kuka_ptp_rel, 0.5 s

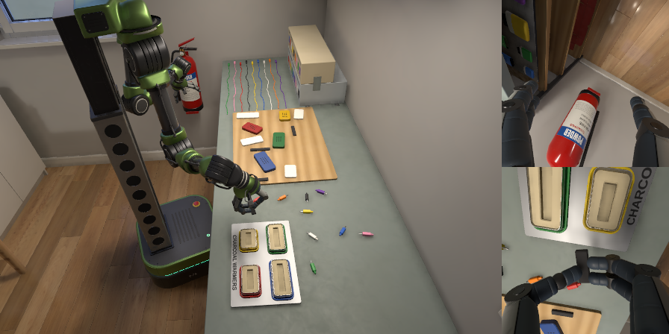R joints 75 5 113 42 -96 124, 268 -609 934, 9 0 -100, -99 12 -9, 6, tips 0 -13 129, 12 11 131, -12 11 131. L joints 33 -23 128 -28 -111 -35, 282 427 865, 33 34 -88, -94 6 -33, 126, tips 0 75 145, 12 -74 147, -12 -74 147. Torso joints 651. Base. Camera 21 -1331 1813, 25 70 -67, 92 -38 -6

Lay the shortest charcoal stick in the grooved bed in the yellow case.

R: PTP_REL {A1 2.97, A2 1.81, A3 -7.24, A4 -2.11, A5 6.97, A6 0.00}
R: GRIP(0.0)
R: SET_thumb({thumb_x 0.0, thumb_y 1.0, thumb_z -2.0})
R: SET_index({index_x 0.0, index_y -1.0, index_z -1.0})
R: SET_middle({middle_x 0.0, middle_y 0.0, middle_z -1.0})
